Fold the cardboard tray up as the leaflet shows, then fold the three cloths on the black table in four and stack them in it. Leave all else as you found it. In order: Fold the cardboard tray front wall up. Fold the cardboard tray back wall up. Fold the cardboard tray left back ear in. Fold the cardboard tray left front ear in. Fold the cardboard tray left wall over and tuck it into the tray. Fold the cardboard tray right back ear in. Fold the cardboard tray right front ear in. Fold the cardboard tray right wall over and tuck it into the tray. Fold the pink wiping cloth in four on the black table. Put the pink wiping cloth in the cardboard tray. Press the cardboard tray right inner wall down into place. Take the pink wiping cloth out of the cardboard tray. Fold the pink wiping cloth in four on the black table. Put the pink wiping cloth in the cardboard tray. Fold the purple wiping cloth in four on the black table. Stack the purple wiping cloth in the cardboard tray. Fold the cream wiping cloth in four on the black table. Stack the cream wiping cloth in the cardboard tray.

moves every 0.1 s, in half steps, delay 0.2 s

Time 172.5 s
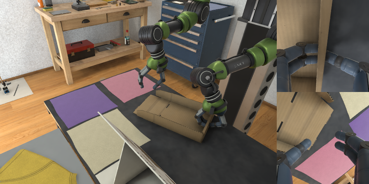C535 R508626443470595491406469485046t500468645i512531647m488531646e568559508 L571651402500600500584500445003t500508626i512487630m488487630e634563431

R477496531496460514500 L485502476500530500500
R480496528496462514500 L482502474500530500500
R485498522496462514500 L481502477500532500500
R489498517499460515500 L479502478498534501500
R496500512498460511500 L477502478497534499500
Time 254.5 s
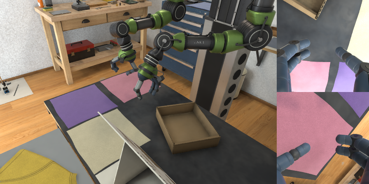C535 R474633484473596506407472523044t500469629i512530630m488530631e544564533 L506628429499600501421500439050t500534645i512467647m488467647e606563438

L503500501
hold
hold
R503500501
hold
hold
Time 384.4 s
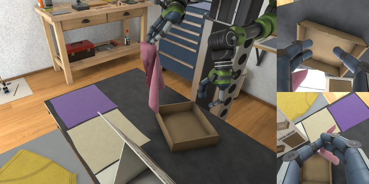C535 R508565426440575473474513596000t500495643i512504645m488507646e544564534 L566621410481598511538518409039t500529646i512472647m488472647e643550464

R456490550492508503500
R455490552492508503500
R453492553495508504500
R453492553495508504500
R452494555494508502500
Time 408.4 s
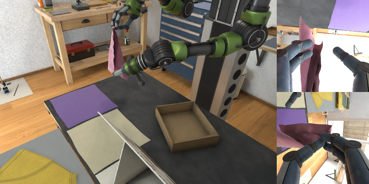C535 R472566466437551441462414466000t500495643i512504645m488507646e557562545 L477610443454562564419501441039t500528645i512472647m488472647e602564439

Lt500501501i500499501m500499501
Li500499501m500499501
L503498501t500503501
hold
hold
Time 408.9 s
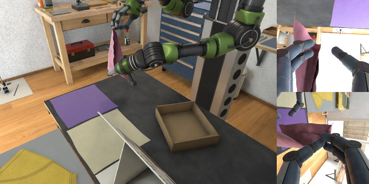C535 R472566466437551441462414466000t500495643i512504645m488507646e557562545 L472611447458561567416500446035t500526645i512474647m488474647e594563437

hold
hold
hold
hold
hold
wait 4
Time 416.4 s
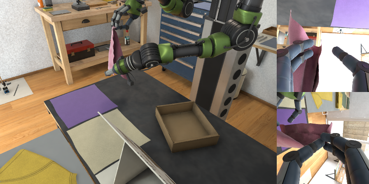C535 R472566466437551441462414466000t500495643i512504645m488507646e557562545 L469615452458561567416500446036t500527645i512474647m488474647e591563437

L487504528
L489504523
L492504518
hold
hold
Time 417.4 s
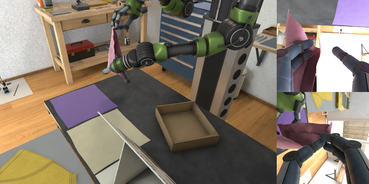C535 R472565466437551441462414466000t500495643i512504645m488507646e557562545 L465617460458561567416500446035t500527645i512474647m488474647e587563438

Lt500498501i500502500m500503500
Lt500497499i500503499m500504499
Lt500499501i500502501m500502501
Lt500498500i500502500m500502500
Lt500491497i500506498m500506498
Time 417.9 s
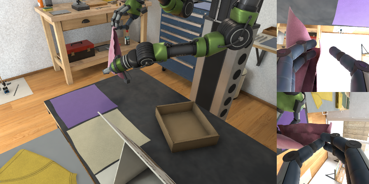C535 R472566466437551441462414466000t500495643i512504645m488507646e557562545 L465617460458561567416500446022t500520645i512480646m488481646e587563437

Lt500498500i500502500m500502500
Lt500494498i500505499m500505499
Lt500503502i500498501m500498501
Lt500495499i500504499m500504499
Lt500502502i500500501m500499501
Lt500497499i500503499m500503499
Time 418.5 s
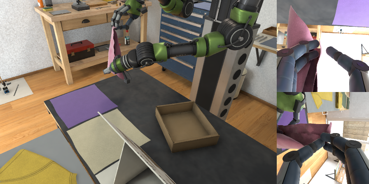C535 R472566466437551441462414466000t500495643i512504645m488507646e557562545 L465617460458561567416500446012t500515644i512485646m488485646e587563438

Lt500500501i500501501m500501501
Lt500497499i500502500m500502500
Lt500491497i500507498m500507498
Lt500500501i500501501m500500501
Lt500498500i500502500m500502500
Lt500503502i500499501m500500501
Lt500496499i500503499m500504499
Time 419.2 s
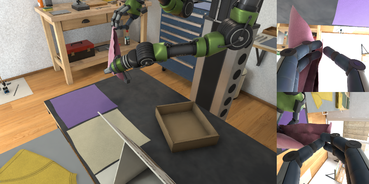C535 R472566466437551441462414466000t500495643i512504645m488507646e557562545 L465617460458561567416500446003t500510644i512489646m488489646e587563437

Lt500500502i500502501m500502501
Lt500498501i500503501m500503501
Lt500498501i500503501m500503501
Lt500495500i500505500m500505500
Lt500495500i500506500m500506500
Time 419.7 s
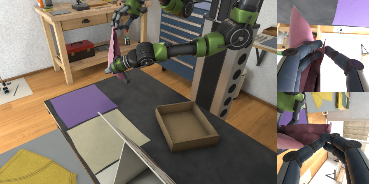C535 R472566466437551441462414466000t500495643i512504645m488507646e557562545 L465617460458561567416500446000t500509645i512491647m488492647e587563437

Lt500495500i500506500m500506500
Lt500498499i500502499m500502499
Lt500490495i500508496m500509496
Lt500482491i500514493m500514493
Lt500478488i500518491m500518491
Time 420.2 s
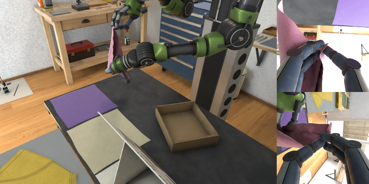C535 R472566466437551441462414466000t500495643i512504645m488507646e557562545 L465617460458561567416500446000t500507646i512495648m488495648e587563437

hold
Li500516492
hold
hold
hold
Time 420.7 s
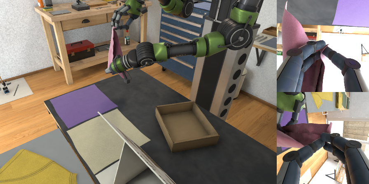C535 R472566466437551441462414466000t500495643i512504645m488507646e557562545 L465617460458561567416500446000t500505646i512497647m488496647e587563438

hold
L503498501
hold
hold
hold
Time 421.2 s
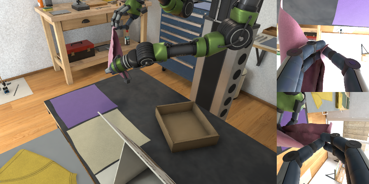C535 R472566466437551441462414466000t500495643i512504645m488507646e557562545 L465617460458561567416500446000t500505646i512497647m488496647e587563438

hold
hold
hold
hold
hold
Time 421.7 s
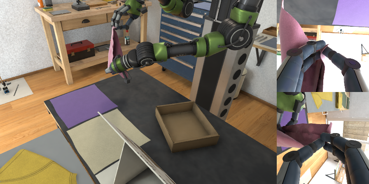C535 R472566466437551441462414466000t500495643i512504645m488507646e557562545 L465617460458561567416500446000t500505646i512497647m488496647e587563438

hold
hold
hold
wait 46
R498498505492508494500 L504492494498500501500
R493496509482516485500 L507484489496500501500
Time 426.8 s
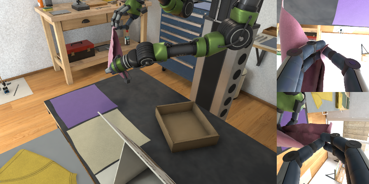C535 R472566466437551441462414466000t500495643i512504645m488507646e557562545 L465617460458561567416500446000t500505646i512497647m488496647e587563438

R489496512477522478500 L507480485494498500500
R489494512475522477500 L507480485494498500500
R488496513477524476500 L507480485492498501500
R488496513475524477500 L505480485492498501500
R488496513477524476500 L505478485492500501500
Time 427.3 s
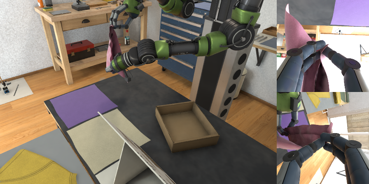C535 R470565468436551442449416483000t500495643i512504645m488507646e558562544 L466614457457564564416498446000t500505646i512497647m488496647e589563438

R487496511475524477500 L505480485494500500500
R485498512475522477500 L505478485494498500500
R485498512475522477500 L505480485494498500500
R485498512477524476500 L504480488492498501500
R487498511477524476500 L504480488492498501500
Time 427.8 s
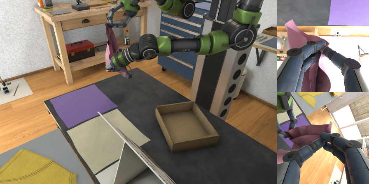C535 R467565471435552444434426508000t500495643i512504645m488507646e558562541 L467609454456567560417495445000t500505646i512497647m488496647e591563438

R485498512475524477500 L504480488492498501500
R485498512475524477500 L504480488494498500500
R485498512475524477500 L504478488494498500500
R485500512477524476500 L504480488494498500500
R484500510477524476500 L504478488492498501500
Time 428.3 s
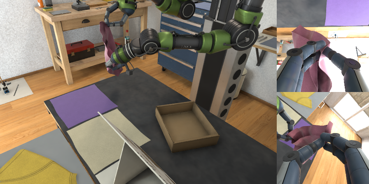C535 R463564473435554447425442533000t500495643i512504645m488507646e558562539 L467606451455570556418492444000t500505646i512497647m488496647e593563438

R484500510477526476500 L502478489490498501500
R483500510478528474500 L502476489487498500500
R483502510478530474500 L502478489487496500500
R481502511478530474500 L503476490487496500500
R481504511479530476500 L503476490489496500500
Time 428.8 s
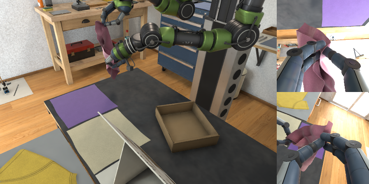C535 R459565475435557450425464556000t500495643i512504645m488507646e557563537 L467601448454574550418488444000t500505645i512497647m488496647e593563438

R479506512479530476500 L503474490487498498500
R478508510479530476500 L503474490487498498500
R478508510479530476500 L503474490487498500500
R480508509479530476500 L503476490489496500500
R480508509479528476500 L501478491489496500500
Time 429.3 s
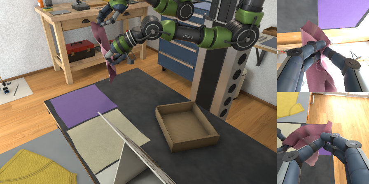C535 R454566477436562455436488576000t500495643i512504645m488507646e556563536 L468596445454578542420483443000t500505645i512497647m488496647e594563438

R480508509479530476500 L501480491489496500500
R481510507479530476500 L502482493487498500500
R483510506479530476500 L502482493487498500500
R484510503478528474500 L502486493487496500500
R486510503481528475500 L502488493489496500500
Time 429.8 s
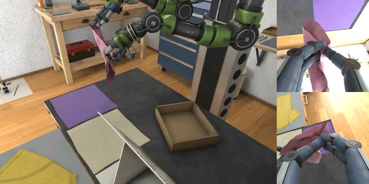C535 R449569479438567459454512588000t500495643i512504645m488507646e555563536 L467592443453581534421478443000t500505645i512497647m488496647e593563438

R486510503483528476500 L501490496489496500500
R487510500486526479500 L501490496489496500500
R487510500489524481500 L501492496489496498500
R489510500491522480500 L501494496489496498500
R489510500491522480500 L501494496489496500500
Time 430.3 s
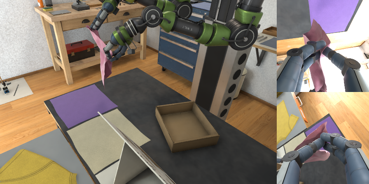C535 R446571480443573462477530592000t500495643i512504645m488507646e554563535 L467590442452584525423474442000t500504645i512497647m488496647e593563438

R489512500491524480500 L501494496489496500500
R489514500491524482500 L502494495489496500500
R489514500491524482500 L502494495489496500500
R489514500491524482500 L503494497489496500500
R489514500489524481500 L501494497491496499500
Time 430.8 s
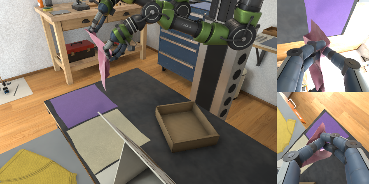C535 R443575480448579466498539592000t500495643i512504645m488507646e552563535 L467589440453586517424470442000t500504645i512497647m488496647e592563439

R489516500489522481500 L501494497491496499500
R489516500491522480500 L501496496490496497500
R489516498491522480500 L501496496489496498500
R490518497491524480500 L501496496489496500500
R491518499491524480500 L501496497489496500500
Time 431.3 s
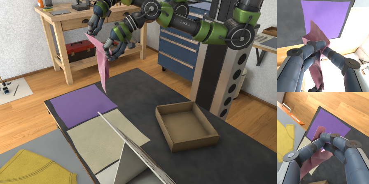C535 R440578480455584469520544588000t500495643i512504645m488507646e549563534 L467588439453588509425466443000t500504645i512497646m488496647e591563439

R491516499491522482500 L502496499489496500500
R496510499493516487500
hold
L502498499
hold
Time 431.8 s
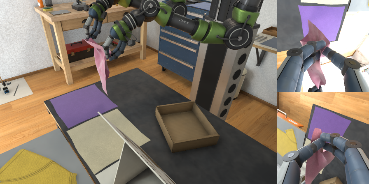C535 R438582479461587470539545580000t500495643i512504645m488507646e547564534 L467587439454589502427463443000t500504645i512497646m488496647e590563440

hold
hold
hold
R504498501
hold
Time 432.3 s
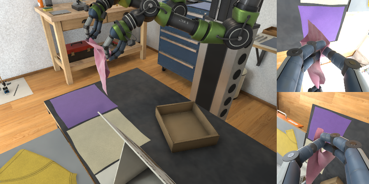C535 R438582479462587470540545580000t500495643i512504645m488507646e547563534 L466587439454589501427463443000t500504645i512497646m488496647e589563440

hold
hold
hold
R502498499
hold
R499504498497508492500 L502498499497498499500
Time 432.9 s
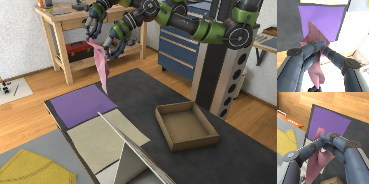C535 R438582479462587470539545580000t500495643i512504645m488507646e547563534 L466587439454589501427463443000t500504645i512497646m488496647e589563440

R495512498493514487500 L501498497494498500500
R492518496491520482500 L501498497491496499500
R492522496491522480500 L500498500489496500500
R492520496491524480500 L500498500489496500500
R493520498491522482500 L500498500489496500500
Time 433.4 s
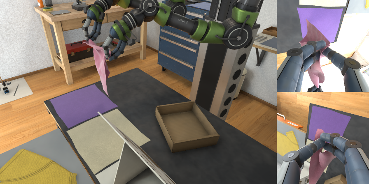C535 R437584479466589470549544575000t500495643i512504645m488507646e545564534 L466587438454589497427461443000t500504645i512497646m488496647e589563440

R496514499493516487500 L502498499
hold
hold
hold
hold
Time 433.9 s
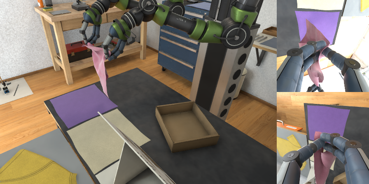C535 R436588478472591469562542566000t500495643i512504645m488507646e543564533 L466587438455589492428458444000t500504645i512497646m488496647e588563440

hold
hold
hold
hold
hold
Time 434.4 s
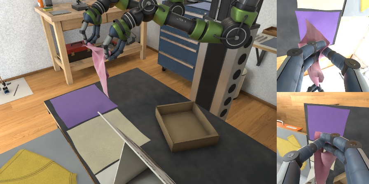C535 R436588478472591469562542566000t500495643i512504645m488507646e543564533 L466587438455589492428458444000t500504645i512497646m488496647e588563440

hold
R504498499507488508500
R504498499512476517500
R504498499517466524500
R504498501517462524500
R504498501519462523500
R504498501519462523500
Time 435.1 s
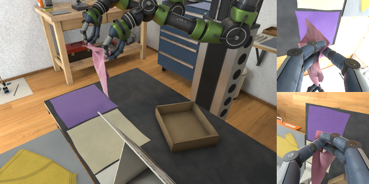C535 R436588478468590471551542575000t500495643i512504645m488507646e543564533 L466587438455589492428458444000t500504645i512497646m488496647e588563440

R504498499519462523500
R502500499517462524500
R502500499517462524500
R503500501518462526500
R504498501518462526500
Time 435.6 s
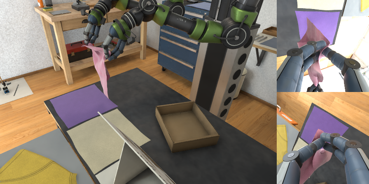C535 R436588478460588473521537591000t500495643i512504645m488507646e543564533 L466587438455589492428458444000t500504645i512497646m488496647e588563440

R504498501519462525500
R504498501519462523500
R502498499519462523500
R502500499519462523500
R502500499519462523500
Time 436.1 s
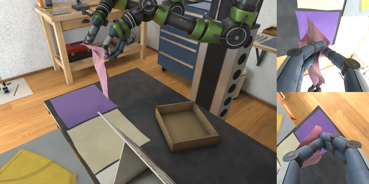C535 R436588478452583472488525596000t500495643i512504645m488507646e543564533 L466587438455589492428458444000t500504645i512497646m488496647e588563440

R504500501519462523500
R504498501517462524500
R504498501517462524500
R503498501519464523500
R503500501521466522500
